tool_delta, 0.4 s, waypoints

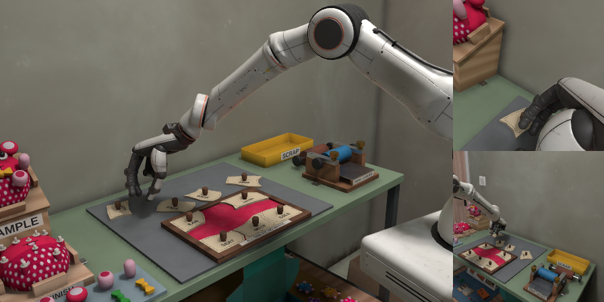R -252 535 1167, -27 94 -21, -80 -9 60, 30, tips 21 40 176, 34 92 178, 9 92 178, -14 56 94, -30 56 84. Camera 1416, -1 34 94, 100 4 0

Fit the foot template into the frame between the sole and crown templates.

R512583520488498525501t500500500m500500500r500500500l500500500
